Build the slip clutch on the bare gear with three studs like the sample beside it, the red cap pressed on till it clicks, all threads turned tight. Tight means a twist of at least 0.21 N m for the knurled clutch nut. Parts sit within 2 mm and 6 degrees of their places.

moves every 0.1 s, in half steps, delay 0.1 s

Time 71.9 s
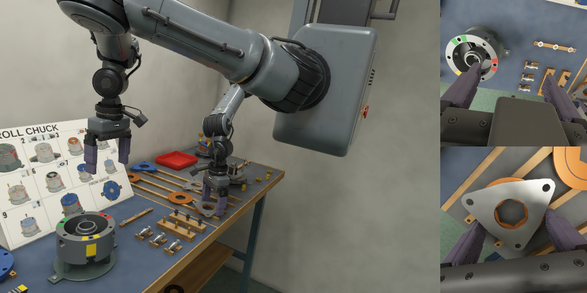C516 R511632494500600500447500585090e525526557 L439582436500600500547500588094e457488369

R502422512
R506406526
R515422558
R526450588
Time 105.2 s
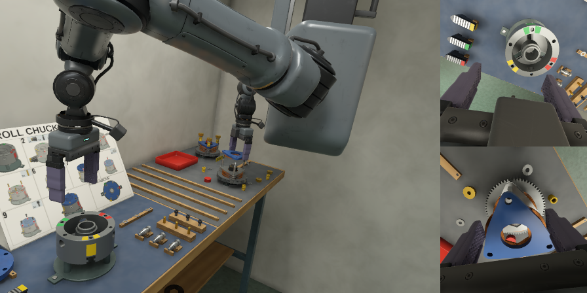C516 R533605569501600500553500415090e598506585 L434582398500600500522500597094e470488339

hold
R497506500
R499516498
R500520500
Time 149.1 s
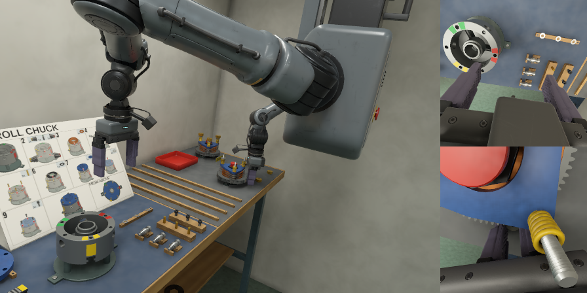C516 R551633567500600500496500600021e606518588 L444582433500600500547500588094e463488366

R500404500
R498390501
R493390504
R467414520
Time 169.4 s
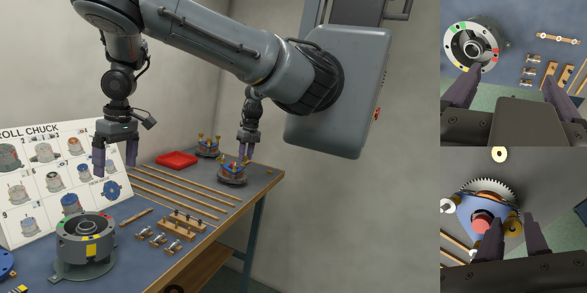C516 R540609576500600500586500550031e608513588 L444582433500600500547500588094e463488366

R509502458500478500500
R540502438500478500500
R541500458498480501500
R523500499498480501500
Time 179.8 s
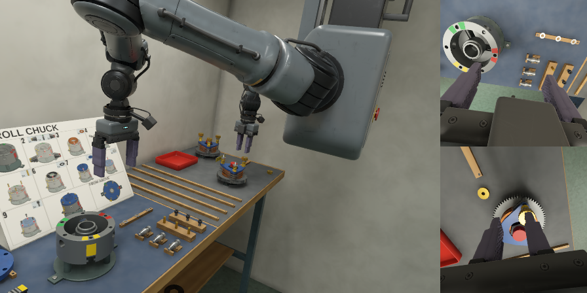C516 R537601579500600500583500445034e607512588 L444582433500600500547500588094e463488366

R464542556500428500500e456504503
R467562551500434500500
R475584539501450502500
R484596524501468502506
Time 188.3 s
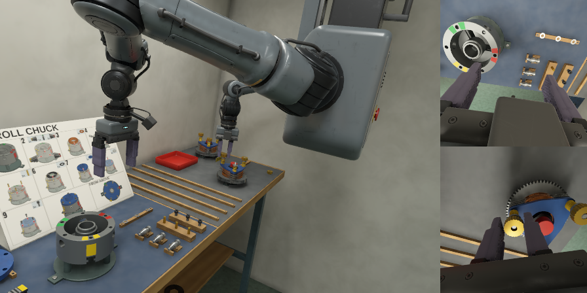C516 R518609572500600500600500505031e585515588 L444582433500600500547500588094e463488366

R508502475500478500500
R517500499500476500500
R507500543500476500500e513490503
R485500570500476500500
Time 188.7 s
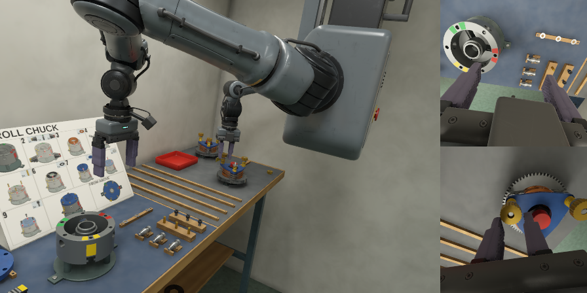C516 R519609568500600500598500521031e585515588 L444582433500600500547500588094e463488366

R477500553500478500500
R478498508500478500500
R501500457500476500500
R526500434501476502500
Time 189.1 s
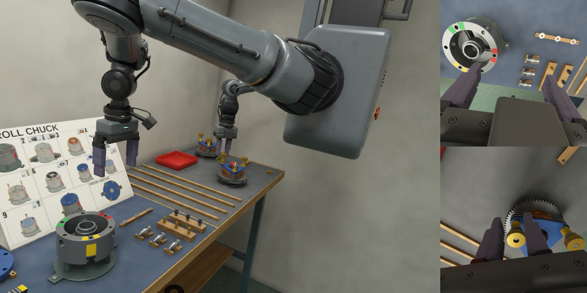C516 R515609577500600499592500538031e583513587 L445582433500600500547500588094e463488367

R531502453500478500500
R522502495500478500500
R492500540500478500500
R463498562500478500500
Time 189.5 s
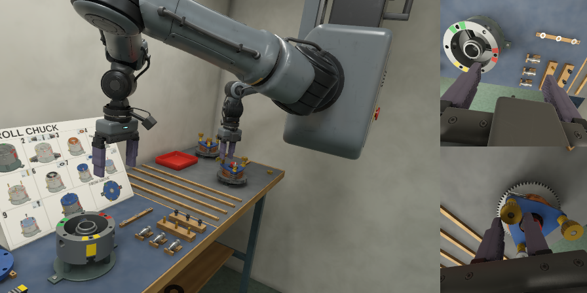C516 R521609569500600500584500554031e586514588 L444582433500600500547500588094e463488366

R460498539500478500500
R477498501500478500500
R516502460500476500500e501492502
R547502448500476500500
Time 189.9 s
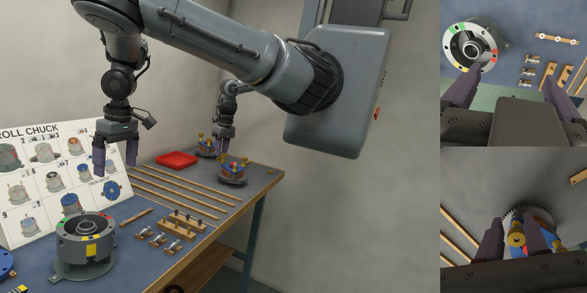C516 R514609576500600500574500568031e581513587 L444582433500600500547500588094e463488367

R547502469500478500500
R524502504500478500500
R478500534500478500500
R442498543500478500500
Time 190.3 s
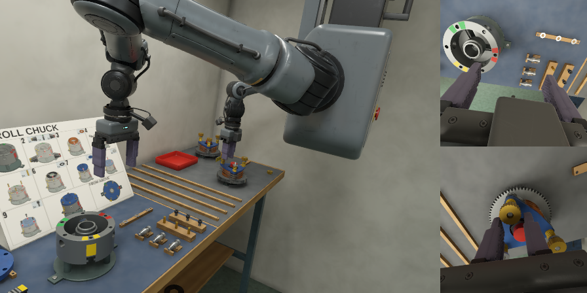C516 R522609570500600500560500580031e587512588 L444582433500600500547500588094e463488366

R448498525500478500500
R478498492500476500500
R528502469500476500500
R564502467500478500500
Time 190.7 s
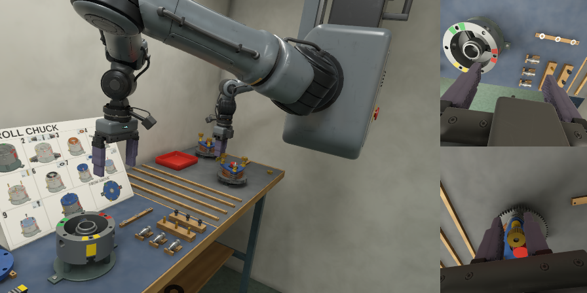C516 R513609574500600500545500589031e580512587 L444582433500600500547500588094e463488367

R557502487500478500500
R520502512500478500500
R464500525500478500500e471492496
R431498521500476500500e437492490
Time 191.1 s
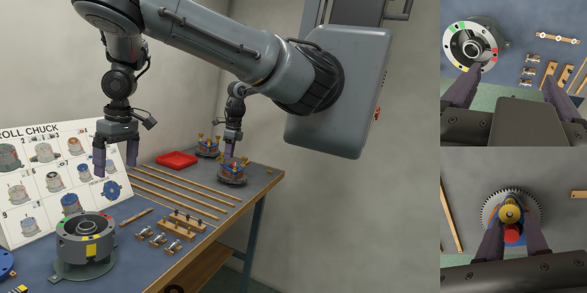C516 R523609572500600500528500596032e588512588 L445582433500600500547500588094e463488366

R443498506500478500500e445496491
R481498487500478500500
R539502481500476500500
R572502490500476500500
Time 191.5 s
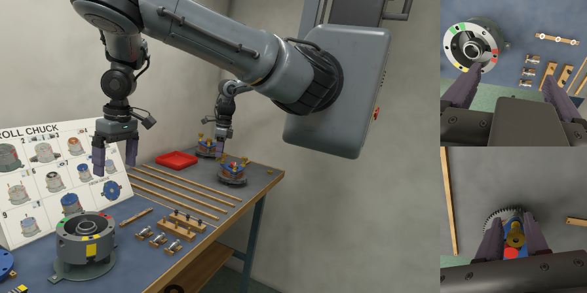C516 R513609573500600500511500599031e578511587 L444582433500600500547500588094e463488367

R558500507500478500500
R515500518500478500500
R458500512500478500500
R427500496500478500500
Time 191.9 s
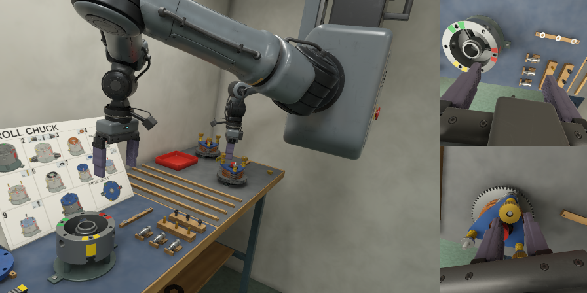C516 R523609574500600500493500600031e588510588 L445582433500600500547500588094e463488366

R443500485501478502500
R487498482501478502500
R541500497500478500500
R571502516500476500500
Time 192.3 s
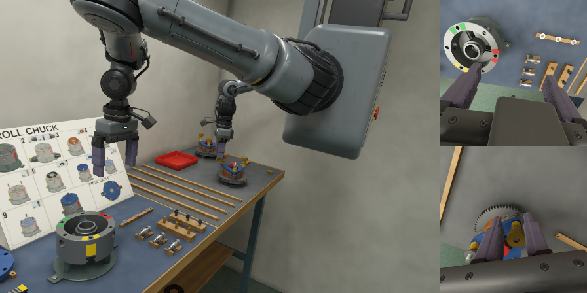C516 R513609571500600500476500597031e579510587 L444582433500600500547500588094e463488366

R552502525499476498500
R506502523500478500500e507488502
R455498499500478500500e455492493
R434498471500476500500e432498487
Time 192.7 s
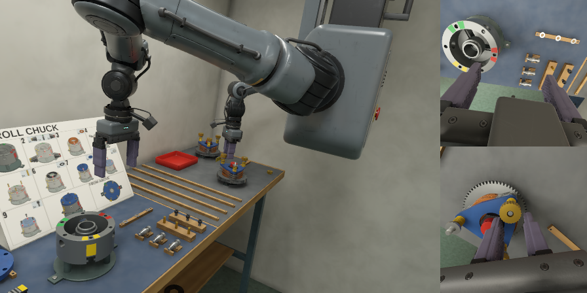C516 R522609575500600500459500591031e587509588 L445582433500600500547500588094e463488366

R451498466501478502500
R492498478501478502500
R542502509500478500500
R562502540500478500500
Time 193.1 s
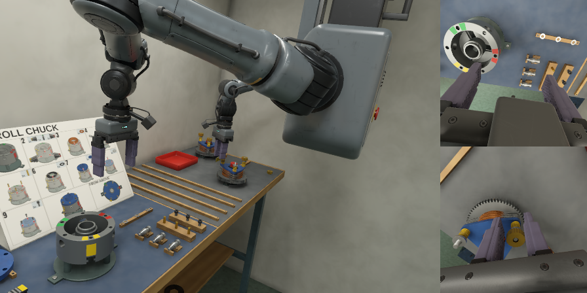C516 R514609569500600500443500582031e578509587 L444582433500600500547500588094e463488366

R539500543500478500500
R501500523499476498500
R460500484500476500500
R448500450500478500500
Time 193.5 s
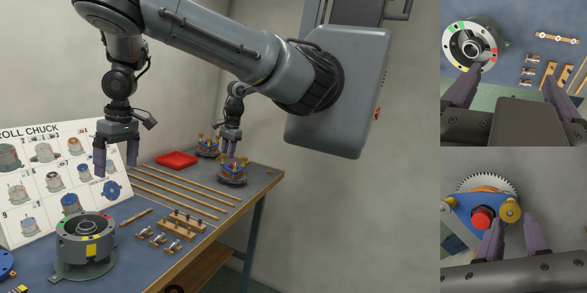C516 R521609577500600500429500571031e586509588 L445582433500600500547500588094e463488366

R465500449501478502500
R499500474501478502500
R535500523500478500500e535490507
R543500561500478500500
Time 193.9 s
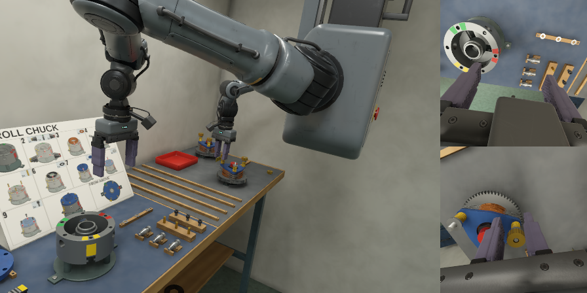C516 R515609568500600500418500557031e579509587 L444582433500600500547500588094e463488366

R523500556500478497500
R492500522499476498500
R467500470500476500500
R469502435500478500500
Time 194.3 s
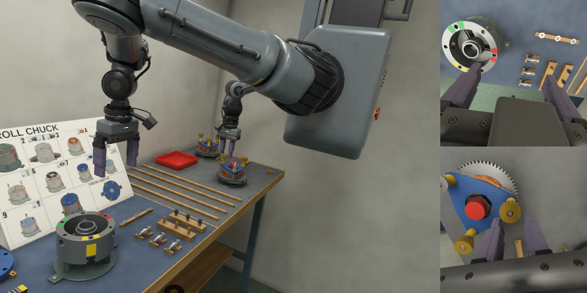C516 R519609577500600500409500541031e584507588 L445582433500600500547500588094e463488366

R484500440500478503500
R508500478500478503500
R524500532500478500500
R521500569500476500500
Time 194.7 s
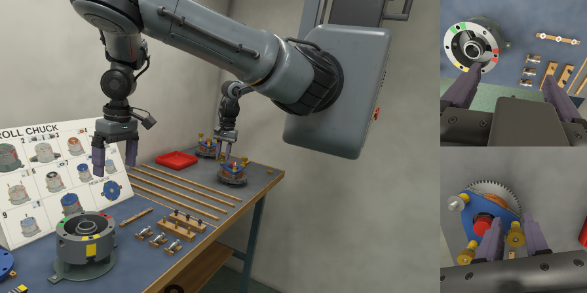C516 R517610568500600500403500525031e580507587 L444582433500600500547500588094e463488366

R502500558500478500500
R486500524502478499500
R489500483502478499500e478490495
R501500463500478500500
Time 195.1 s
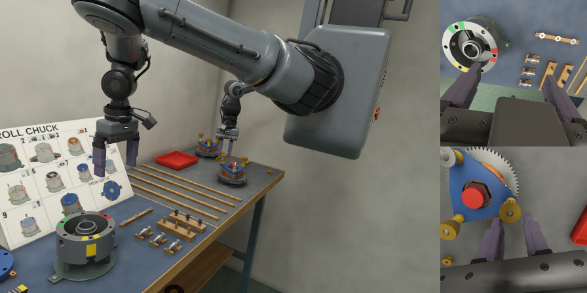C516 R518610578500600500400500507031e582507587 L445582433500600500547500588094e463488366

R504500471500486500500
hold
hold
hold
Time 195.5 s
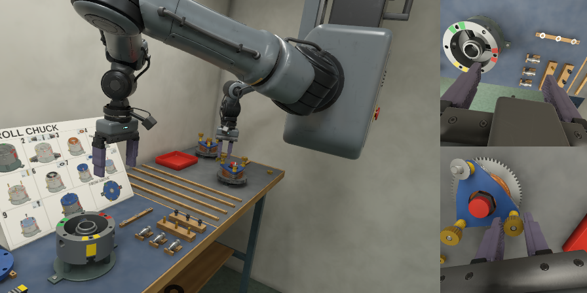C516 R518610572500600500400500497031e581505587 L444582433500600500547500588094e463488366

R500500500500500500484
R500500500
hold
hold
hold
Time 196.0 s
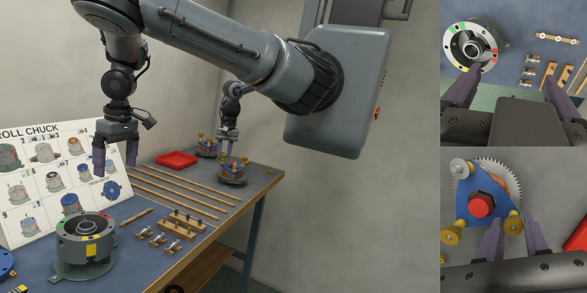C516 R518610573500600500400500497030e581505587 L444582433500600500547500588094e463488366

hold
R500500500500508500500
R500500500500546500500
R500500500500588500500
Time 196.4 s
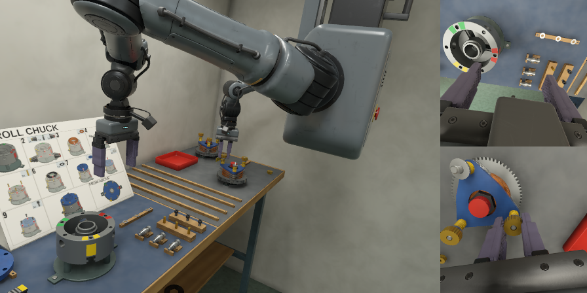C516 R518610573500600500400500499026e581506587 L444582433500600500547500588094e463488366

R500500500500606500500
R498500501500608500500
R498500501500610500500e503508500
R498500501500610500500
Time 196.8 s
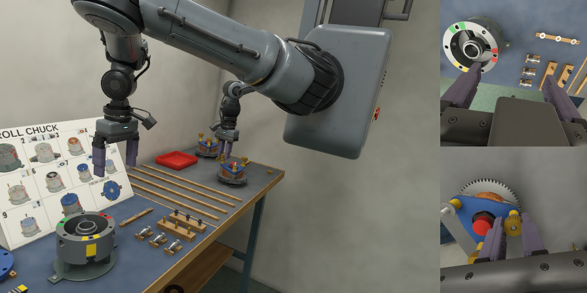C516 R518610573500600500425500566026e582509587 L444582433500600500547500588094e463488366

R498500501500608500500
R498500501501610502500
R498500501501610502500e506506501
R498500501500610500500
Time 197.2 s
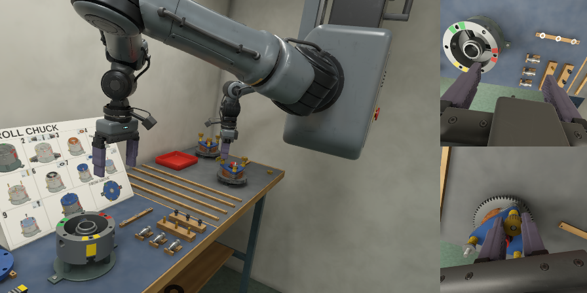C516 R518610572500600500497500600026e583511587 L444582433500600500547500588094e463488366

R498500501500612500500
R501500502500612500500
R502500499500612500500
R502500499500610500500e503508500
